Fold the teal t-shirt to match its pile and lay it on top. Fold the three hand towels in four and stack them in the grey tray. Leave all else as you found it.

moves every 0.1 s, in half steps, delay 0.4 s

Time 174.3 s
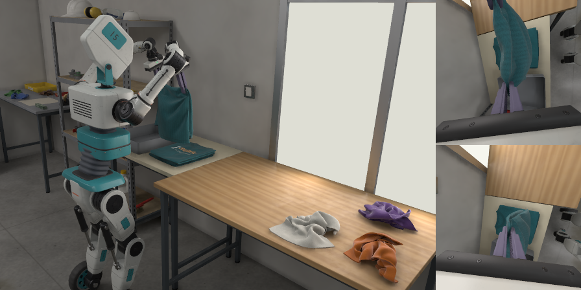C518 R458606805525593527437537432008e450554712 L421606839524593527437537431007e334566832

R567512570517500485500 L568510569516502483500
R567512572518500482500 L568512574518502482500
R567512570518500482500e499520536 L569514571518500482500
R567514570518500482500 L569516571518500482500
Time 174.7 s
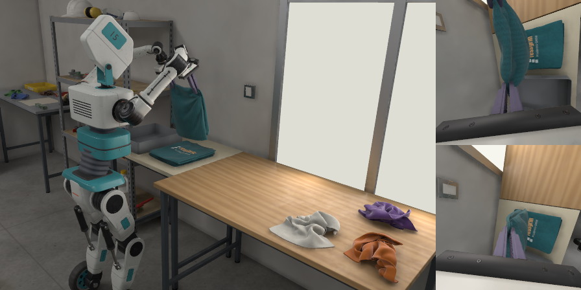C518 R474608819534587536440549437008e452559720 L437608853533587536440549436007e342570831

R567520570518500482500 L567518570518500482500
R564526569517500485500 L565524567518500482500
R557536564515500489500 L560536562514500487500
R550546554509500491500 L553546555509500491500
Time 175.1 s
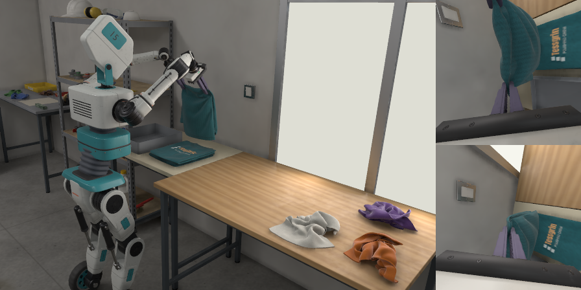C518 R488611835544577546447563443008e452564729 L451612869543578546447563443007e349576831

R533548537 L535548537
R516544519 L518544518
R500534500500500500500 L501532502500502500500
R490528489499500503500 L491528491496500502500
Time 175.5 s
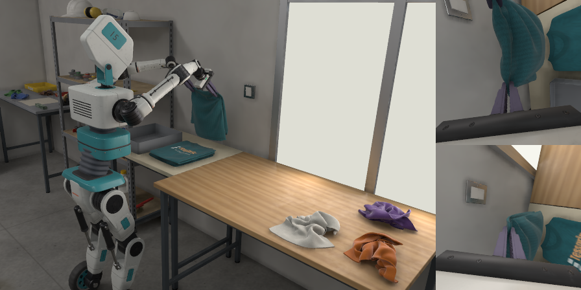C518 R501620848550569552453572449008e453575739 L464620883549569553453572449007e359585829

R482534480496500506500 L482534482495500504500
R475544474493500508500e518506482 L476544474494500507500
R473548471491500509500 L473548471491500509500
R472548469491500509500 L472546469491500509500
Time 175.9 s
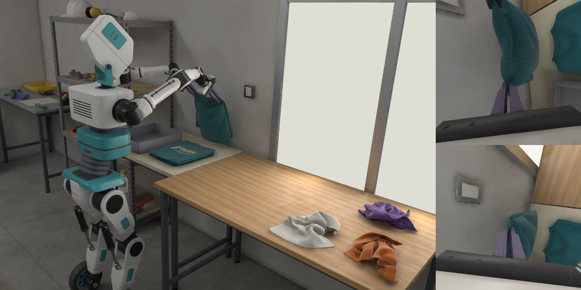C518 R502628849549570552452572449008e454578741 L465628884549570552452571449007e360589830

R471546467491500509500 L469546468491500509500
R470540470491500509500 L470542470491500509500
R482524482 L482526482494500505500
hold
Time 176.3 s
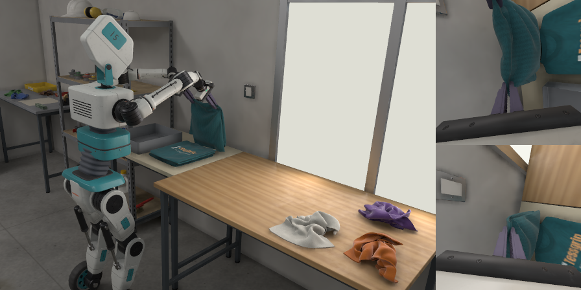C518 R497638843545576548448565445008e457579737 L460638878545576548448566445007e356590834

R500500500 L499500498
hold
hold
hold
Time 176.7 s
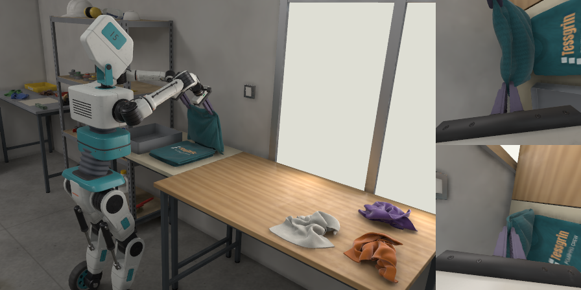C518 R493644839542579544446561442008e459579735 L456644874542579545446561442007e353591835

hold
hold
hold
hold
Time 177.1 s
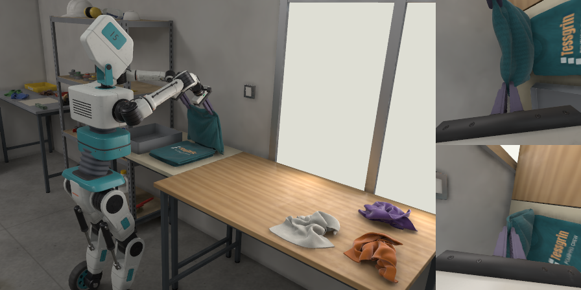C518 R493644839542579544446561442008e459579735 L456644874542579544446561442007e353591835

hold
hold
hold
hold
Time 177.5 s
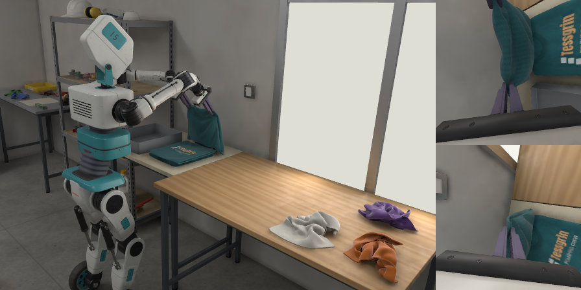C518 R493644839542579544446561442008e459579735 L456644874542579544446561442007e353591835

R486518485495500504500 L487518486495500504500
R473536471491500509500 L473536471491500509500
R468542464489500510500 L466544465491500509500
R468542464489500510500 L466542465491500509500
R466542465489500510500 L466542465489500510500e488500508
R466544465489502510500 L468542464489500510500
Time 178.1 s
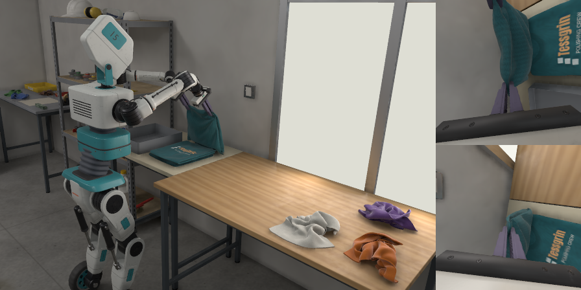C518 R490648836539582542444557440008e459579734 L453648871539582542444557440007e352591836

R468542464489502510500 L468542466489500510500
R468542464490500511500 L468542464488500512500
R468542464490500511500 L467542467488500512500
R468542464489500510500 L468542464489500510500
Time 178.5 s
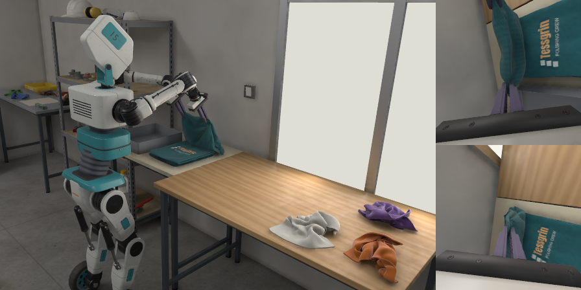C518 R483656830534587536441549436008e461579733 L446656864534587536441550437007e349592838

R467542467489500510500 L466542465489500510500
R467542467490500511500e504506500 L467542467490500511500
R468542464488500512500 L467542467490500511500
R468542464487500510500 L468542464487500510500
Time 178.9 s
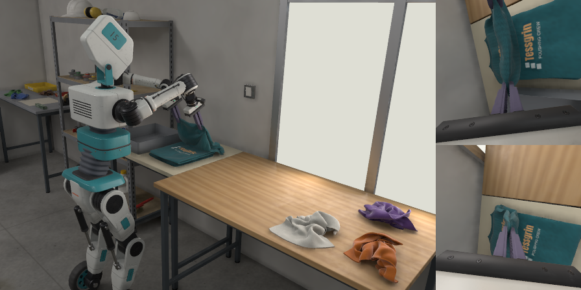C518 R475667821527592528437539433008e463581730 L439667855526592528437539433007e346594841

R466542465489500510500 L468542464487500510500
R468540464489500510500 L468542464487500510500
R468540464490500511500 L466542465488500512500
R468542464488500512500 L466540465488502512500
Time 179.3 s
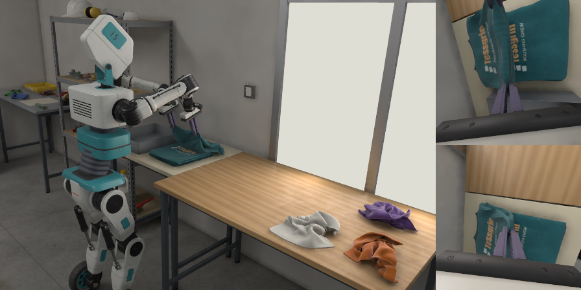C518 R468676813519596520434528430008e464583730 L431676848519596521434528430007e345597842

R466542465488500512500 L468540464487500510500
R466540465487500510500 L465540463487500510500
R465538463487500510500 L465538463488500512500
R464538462488500512500 L465538463488500512500
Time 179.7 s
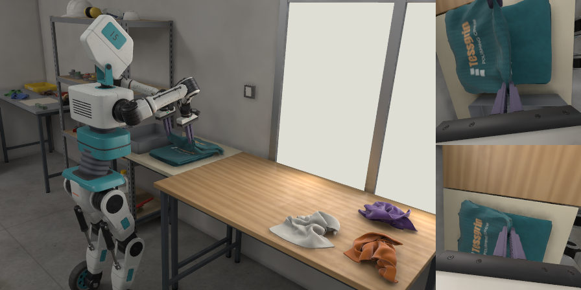C518 R462684806513598514433519428008e465586730 L425684841512598513433518428007e344600843

R466538461486500513500 L467538463486500513500
R468536464486500513500 L466536465486500513500
R471530472489500510500 L472530469489500510500
R478522477493500508500 L478524477493500508500
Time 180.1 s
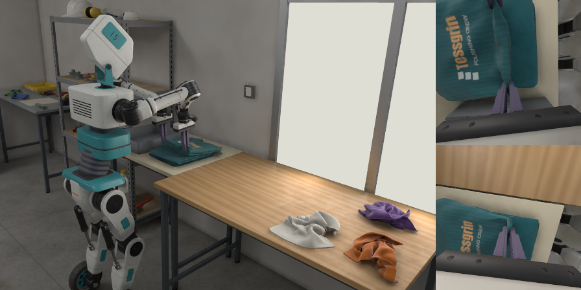C518 R453694798504600504432505427008e467591731 L417694832503600503432505427007e344606844

R487512486494500505500 L488514488
L493512494495500504500
hold
hold
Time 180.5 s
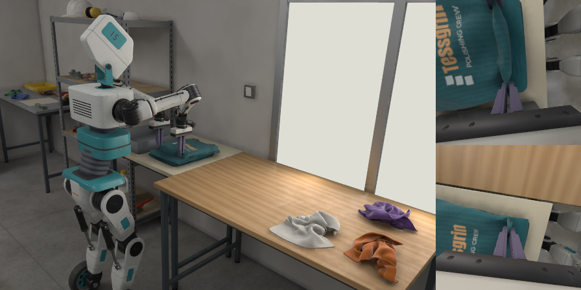C518 R448700792497600497432495427008e468595731 L411699826497600496432495427007e343609844

hold
hold
hold
hold
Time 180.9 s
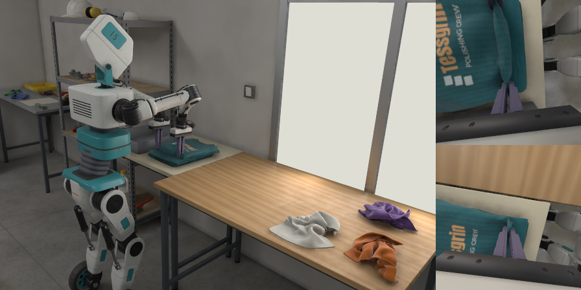C518 R447700791496600496431494427008e468595731 L411699826496600495432493427007e344610844

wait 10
R497506495 L496508495
R497502495 L496504495
R495498494 L493498494
R495494494 L493494494e500490500
R491494491499500503500 L491496491499500503500
R490496489497500504500 L490498489497500504500
R491500491495500504500 L491500491495500504500
R492502493 L493500494
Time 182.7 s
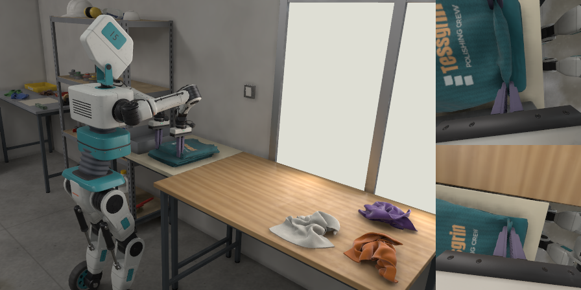C518 R447699791496600495432493427008e468595731 L410699825495600494432493427007e343609844

R496502495 L496502495
R499500498498500501500
hold
hold
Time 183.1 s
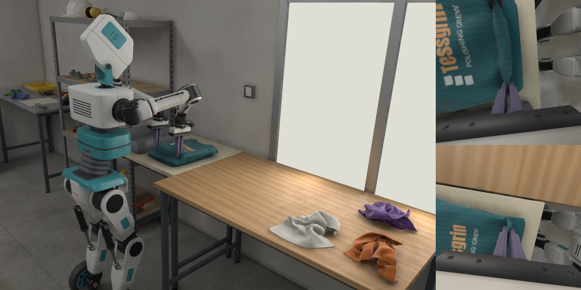C518 R445698788493600493432491427008e468594730 L408698823493599493432490427007e343608844

hold
hold
hold
hold
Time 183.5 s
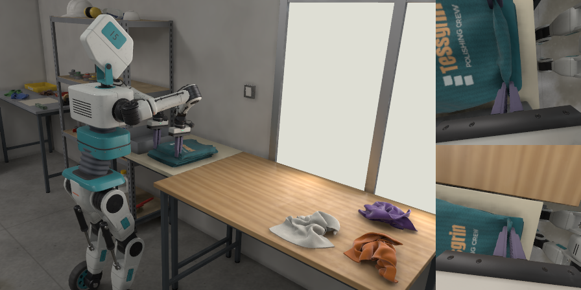C518 R444698788493599493432490428008e468594730 L408699823493599493432490427007e343608844

R500500500500500500509 L500498500498500501510
R500498500500500500526 L500498500500500500527
L500498500
R499494498498500501528 L500494500500500500516
R499478498500500500500 L498478501500500500500
R502458499504500498520 L498460501503500496508
R503436496505500496500 L496436502505500496500
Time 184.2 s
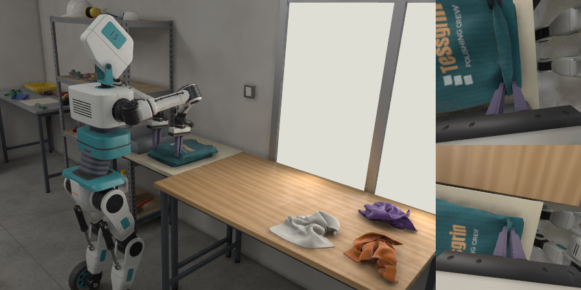C518 R444698788493600493432490427008e468594730 L408698822493599493432490427034e343608844

R505418496506500493512 L497416504506500495511
R510410498507500492500 L500410509509500491500
R516410501509500491515e491446462 L503410512511500490515
R521412503511500490500 L506412517511500490500e480448494
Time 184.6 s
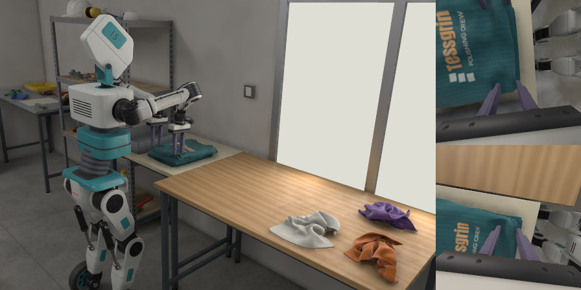C518 R445689788495600495432493427043e468589727 L407689823495600494432492427044e340603845

R527414505512500488519 L510414522513500490519
R535416508514500487500 L516414528514500487500
R538420511515500486511 L516418530515500486511
R533434509514500487500 L515436526515500489500
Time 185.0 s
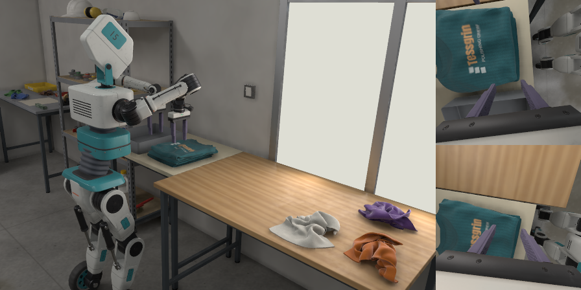C518 R448669788502600502432503427070e467577718 L408669825502600502432503427070e335592845

R525454506508500489500 L511456519509500491500
R515478504504500494500 L506478513505500496500
L503494505
hold
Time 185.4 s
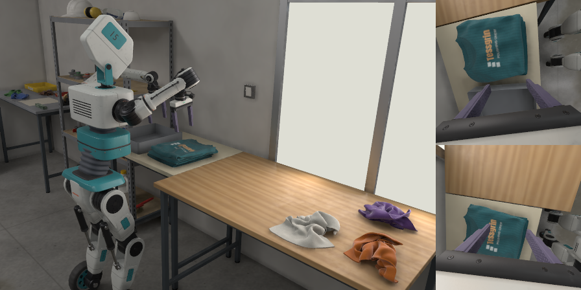C518 R455654789511599512432516428100e466571711 L411654831511599512433517428100e331585844

R500500500
B499500500
B491500500
B476500500
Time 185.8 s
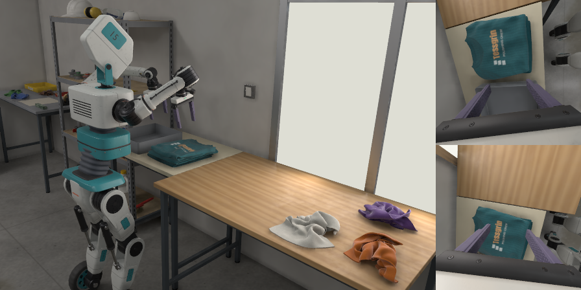C518 R457649790515598515433521429100e465569708 L412649833514598515433521429100e330583843

B461500500
B452500500
B450500500
B455500501
